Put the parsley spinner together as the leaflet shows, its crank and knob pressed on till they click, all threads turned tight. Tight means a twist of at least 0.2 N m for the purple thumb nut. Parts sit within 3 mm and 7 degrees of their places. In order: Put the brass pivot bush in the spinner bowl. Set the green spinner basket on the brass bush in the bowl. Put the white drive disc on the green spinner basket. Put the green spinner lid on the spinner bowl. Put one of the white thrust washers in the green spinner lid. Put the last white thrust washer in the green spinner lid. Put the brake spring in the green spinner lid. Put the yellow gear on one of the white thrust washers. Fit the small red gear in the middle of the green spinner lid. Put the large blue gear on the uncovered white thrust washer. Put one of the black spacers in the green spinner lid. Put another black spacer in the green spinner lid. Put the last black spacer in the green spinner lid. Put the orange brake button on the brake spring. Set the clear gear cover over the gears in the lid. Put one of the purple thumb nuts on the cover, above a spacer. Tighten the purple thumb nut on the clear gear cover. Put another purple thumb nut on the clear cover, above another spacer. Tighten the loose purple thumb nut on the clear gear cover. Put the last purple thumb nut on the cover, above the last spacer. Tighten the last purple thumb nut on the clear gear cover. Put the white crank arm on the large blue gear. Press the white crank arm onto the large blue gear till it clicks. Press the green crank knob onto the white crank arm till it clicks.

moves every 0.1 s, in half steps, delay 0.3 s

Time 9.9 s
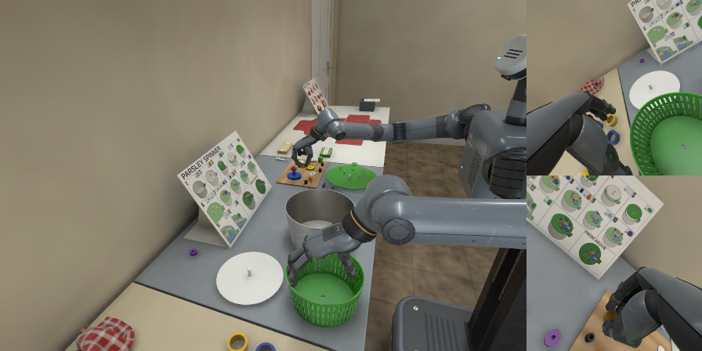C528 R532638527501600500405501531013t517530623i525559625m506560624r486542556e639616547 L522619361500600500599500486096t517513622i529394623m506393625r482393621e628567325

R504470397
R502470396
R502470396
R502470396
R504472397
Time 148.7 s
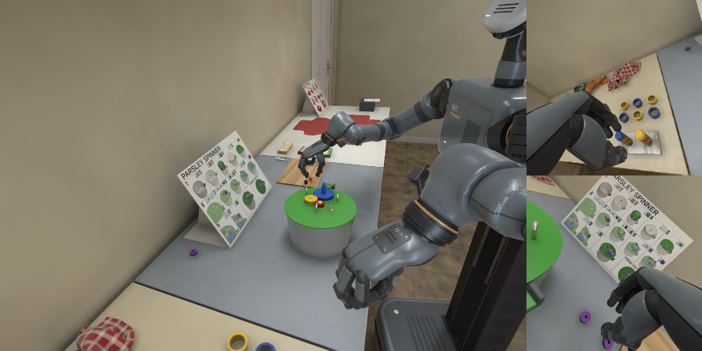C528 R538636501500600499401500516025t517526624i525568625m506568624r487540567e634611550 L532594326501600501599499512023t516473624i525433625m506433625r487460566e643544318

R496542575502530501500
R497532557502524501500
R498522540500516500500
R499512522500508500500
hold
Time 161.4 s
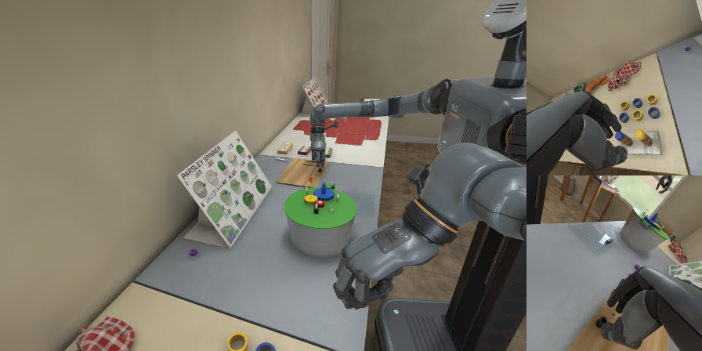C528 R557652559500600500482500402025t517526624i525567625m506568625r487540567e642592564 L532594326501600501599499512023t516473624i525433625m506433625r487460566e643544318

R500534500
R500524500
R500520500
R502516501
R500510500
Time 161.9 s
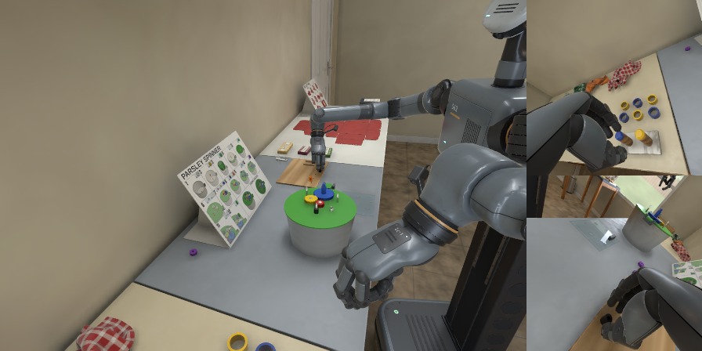C528 R557657558500600501482501402025t517526624i525567625m506568625r487540567e642594563 L532594326501600501599499512023t516473624i525433625m506433625r487460566e643544318

hold
hold
Rt500504500i500497500m500497500
Rt500506500i500495500m500495500
Rt500506500m500495500
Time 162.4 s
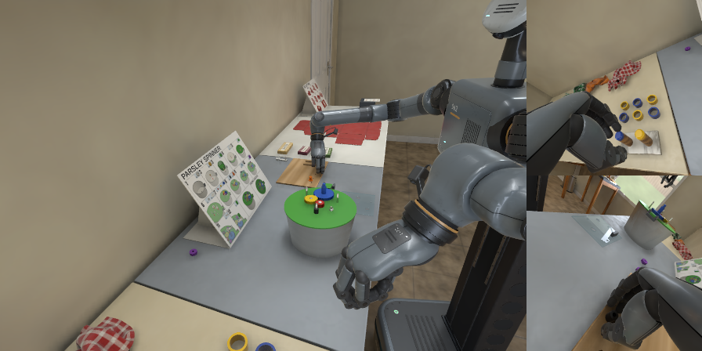C528 R557660559500600501482501402025t517526624i525567625m506568625r487540567e641596562 L532594326501600501599499512023t516473624i525433625m506433625r487460566e643544318

Rt500505500i500495500m500495500
Rt500505500i500495500m500495500
Rt500505500i500495500m500495500
Rt500505500i499495500m500495500
Rt500502500i500499500m500499500
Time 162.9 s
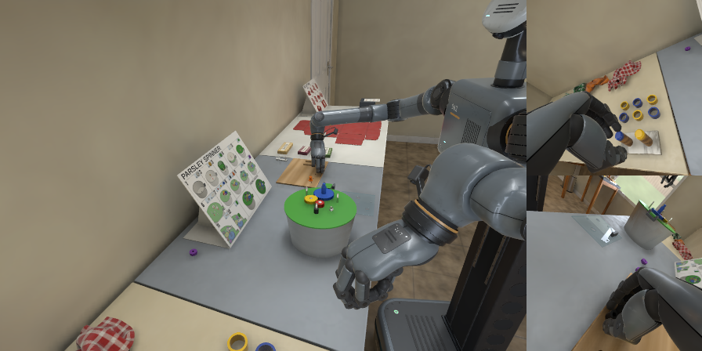C528 R557660559500600501482501402012t517533624i525561625m506561625r487540567e641596562 L532594326501600501599499512023t516473624i525433625m506433625r487460566e643544318

Rt501507498i500497499m500498499r500500499
Rt501512496i500495498m500496497r500500497
Rt502514494i499493497m500494496
Rt501512495r500500497
Rt501513495i499492497m500492497r500500497
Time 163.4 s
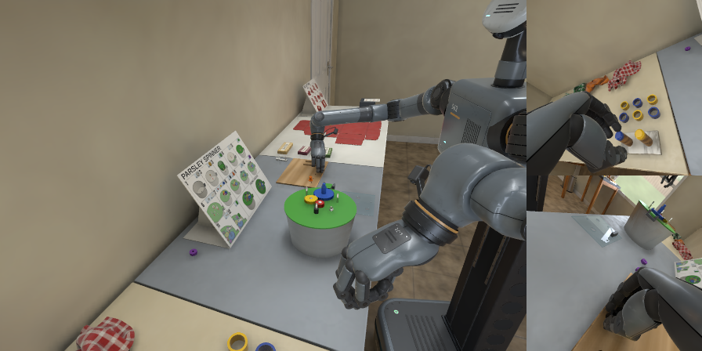C528 R557660558500600501482501402007t517535624i525559625m506558625r487540567e641596562 L532594326501600501599499512023t516473624i525433625m506433625r487460566e643544318

Rt501513496m500493498r500500497
Rr500500497
R500496500
R502480496r500501497
R500462489
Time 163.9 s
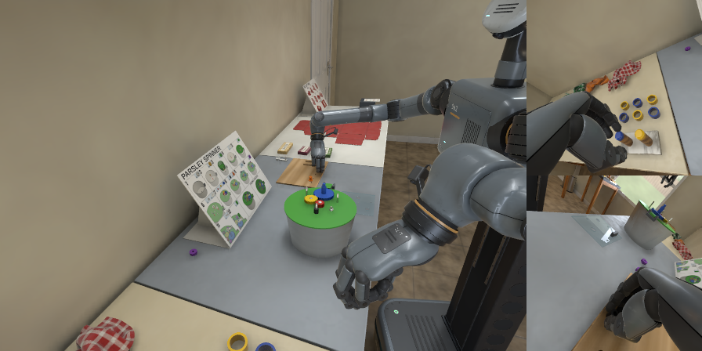C528 R557660559500600501482501402005t517537623i524558624m506558625r487540561e641596562 L532594326501600501599499512023t516473624i525433625m506433625r487460566e643544318

R498456464500502500500
R497460437500506500500r500501498
R494462419500506500500e516486507
R494464410500506500500e510486507
R493462405500506500500
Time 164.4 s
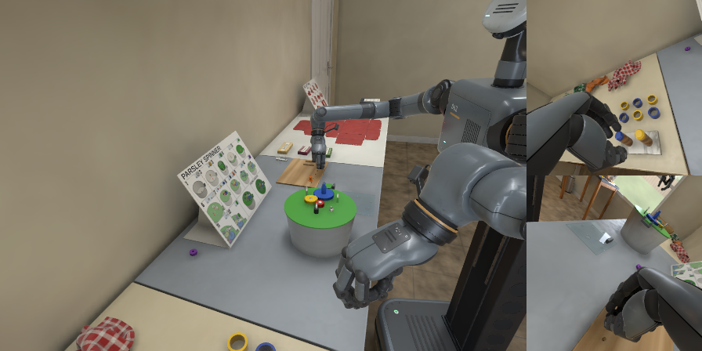C528 R557653553500600501481501402005t517537623i524558624m506557625r487541558e643593563 L532594326501600501599499512023t516473624i525433625m506433625r487460566e643544318

R496464404500506500500
R495464406499506502500
R493464405497506501500
R493464405498506499500
R493464405500506500500
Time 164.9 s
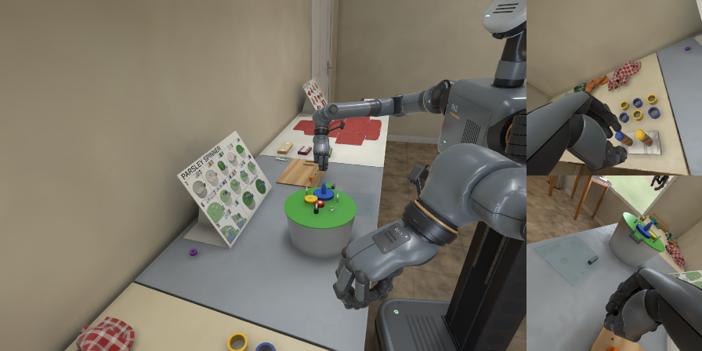C528 R556643528500600502475502403005t517537623i524558624m506557625r486542556e646591564 L532594326501600501599499512023t516473624i525433625m506433625r487460566e643544318

R494462404500506500500
R495462406497506501500
R495464406497506501500
R493464405500506500500
R493464405500506500500
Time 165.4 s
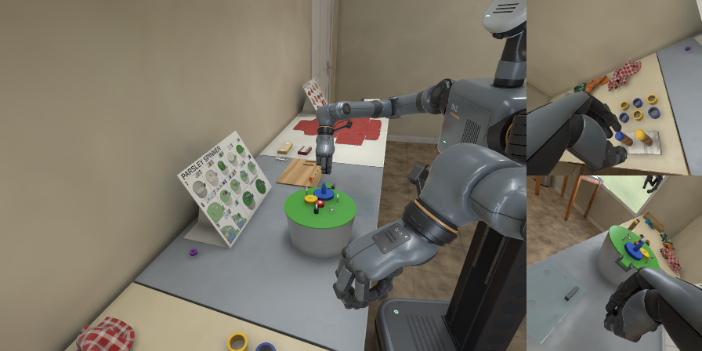C528 R554633501501600501469501405005t517537623i524558624m506557625r486542556e639592563 L532594326501600501599499512023t516473624i525433625m506433625r487460566e643544318

R493464405499506502500
R495464406499506502500
R495466406498506499500
R494470404498508499500
R493476405499508502500
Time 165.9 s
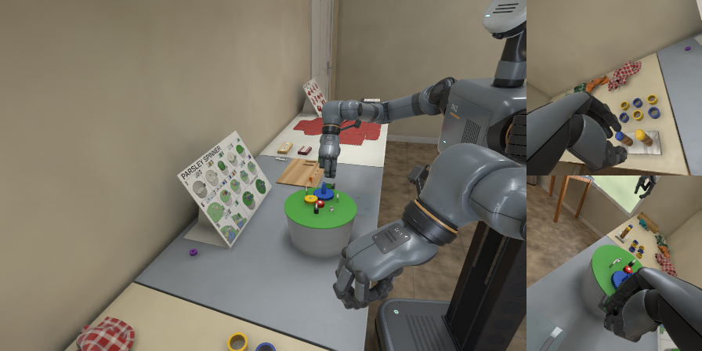C528 R552623475501600501464501407005t517537623i524558624m506557625r486542556e625595556 L532594326501600501599499512023t516473624i525433625m506433625r487460566e643544318

R495482413499506502500
R497490422499504502500
R497502446
R498514469500502500500
R499512488
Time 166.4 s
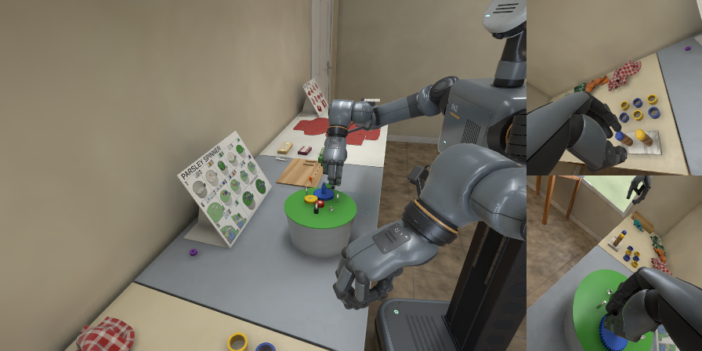C528 R551616450501600501459501409005t517537623i524558624m506557625r486542556e608597544 L532594326501600501599499512023t516473624i525433625m506433625r487460566e643544318

hold
R501500503497500501500
R502500501
hold
R500500500
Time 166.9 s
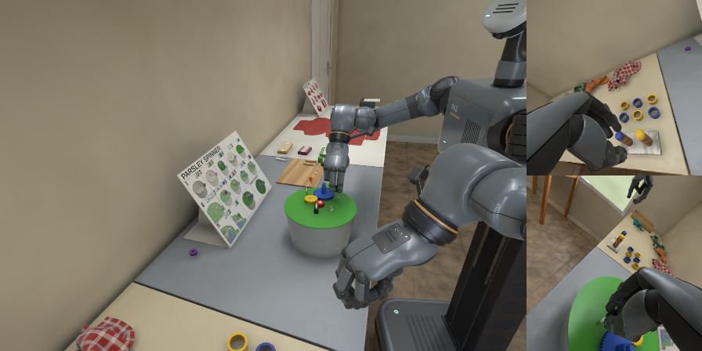C528 R551618444501600501458501409005t517537623i524558624m506557625r486542556e603598538 L532594326501600501599499512023t516473624i525433625m506433625r487460566e643544318

R500508500
R500516500
R500518500
R502514501
R502508501
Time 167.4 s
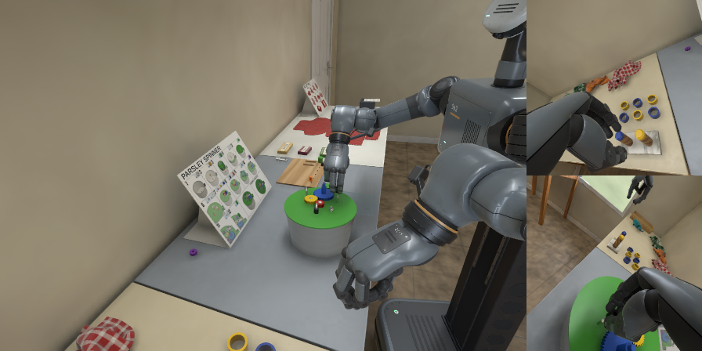C528 R551619444501600500458500409005t517537623i524558624m506557625r486542556e604598539 L532594326501600501599499512023t516473624i525433625m506433625r487460566e643544318

hold
hold
hold
R500512500
R500522500
R500526500
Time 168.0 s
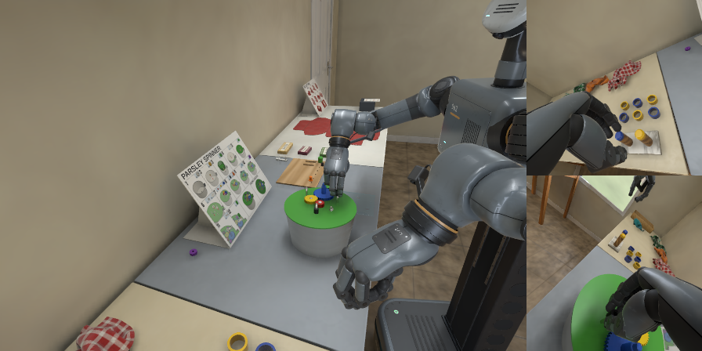C528 R551622444501600500458500409005t517537623i524558624m506557625r486542556e605600539 L532594326501600501599499512023t516473624i525433625m506433625r487460566e643544318

R500524500
R500520500
R500514500t501510497i500495498m500494497
R500508500t500503499i500498499m500498499
Rt500499500i500501500m500501500
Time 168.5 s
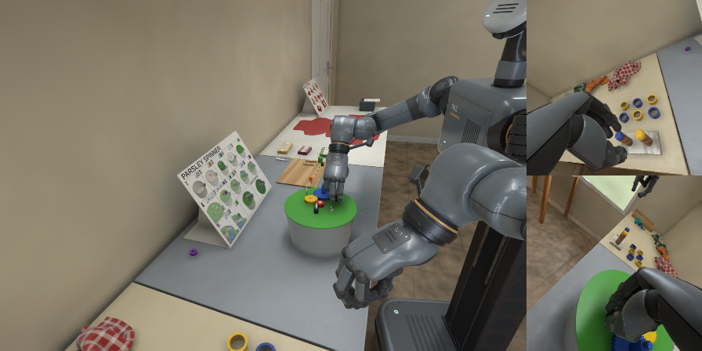C528 R551627444501600500458500409005t517536623i524558624m506557625r486542556e607602539 L532594326501600501599499512023t516473624i525433625m506433625r487460566e643544318

Rt500499500i500501500m500502500
Rt500499500i500502500m500502500
Rt500498500i500502500m500502500
Rt500495500i500505500m500505500r500499502
Rt500495500r500499505
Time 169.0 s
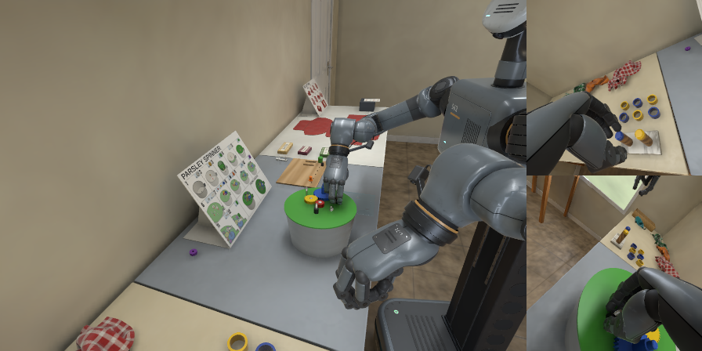C528 R551629444501600500458500409008t516534624i525559624m506559625r486542556e607602539 L532594326501600501599499512023t516473624i525433625m506433625r487460566e643544318

Rt500495500i500502500r500498506
Rt501496500r500499506
Rr500500505
Rt500501500
Rm500499500r500500502
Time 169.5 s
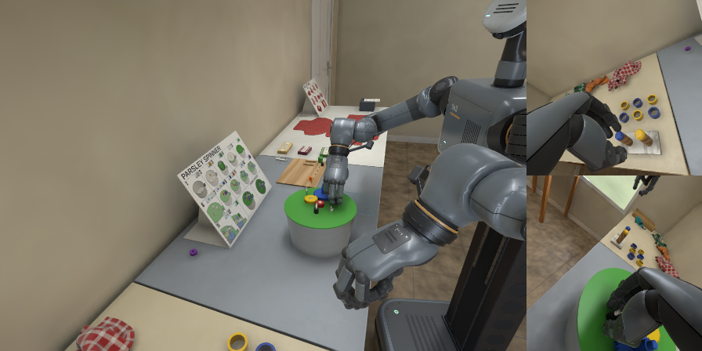C528 R551629444501600500458500409018t516529623i525564624m506564625r487540562e607602539 L532594326501600501599499512023t516473624i525433625m506433625r487460566e643544318

Rt500506499i500498500m500497499
Rt501510497i500496499m500495498r500500497
R500496500t501511497i500495499m500495498
R500480500t500504499i500499499m500499499r500500499
R500464500t500496501i500504500m500504501r500500502
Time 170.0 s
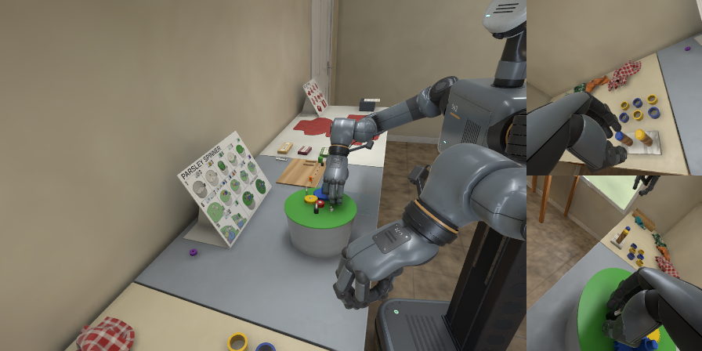C528 R551629444501600500458500409014t517531623i525563624m506562624r487540566e607602539 L532594326501600501599499512023t516473624i525433625m506433625r487460566e643544318

R500460500t499489502i501509501m500509502r500500503
R500464500t499488502
R500478500t500492501
Rt500497500m500502500
R500498500
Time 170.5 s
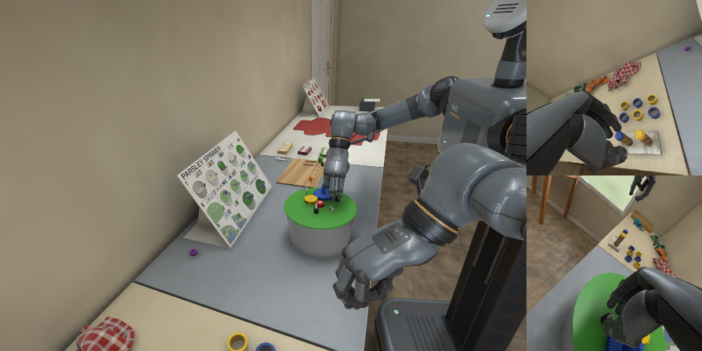C528 R551623444501600500458500409016t517532623i525564624m506564624r487540565e605600539 L532594326501600501599499512023t516473624i525433625m506433625r487460566e643544318

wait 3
Rt500499501i500502501m500499499
Rt500491502i501511502m500491494
Rt500478502i502523502m500479478
Rt500469499i503529499m500478464
Rt500472496i502524496m500487464
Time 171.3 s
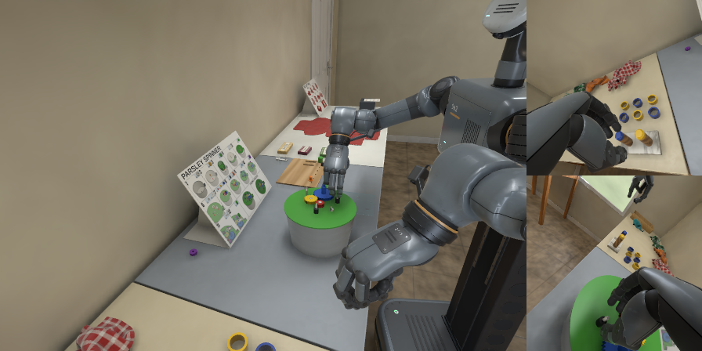C528 R551620444501600500458500409029t517524624i526571625m506568624r487540566e604599539 L532594326501600501599499512023t516473624i525433625m506433625r487460566e643544318

Ri501513497m500497477
Rm500498490
Rm500499494
hold
hold
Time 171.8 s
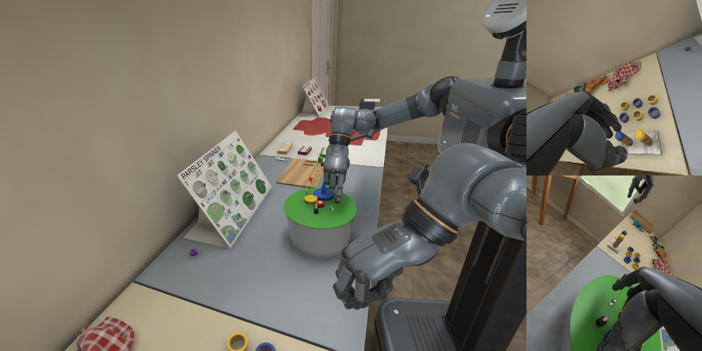C528 R551620444501600500458500409068t517489623i529604624m506545581r487540566e604599539 L532594326501600501599499512023t516473624i525433625m506433625r487460566e643544318

hold
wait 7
R501480507t500509502i500498501
R502466521502496501500t500515502i499492501
R505480553502488501500t500517501i499489501
R508504582500480500500t500512500i499490500
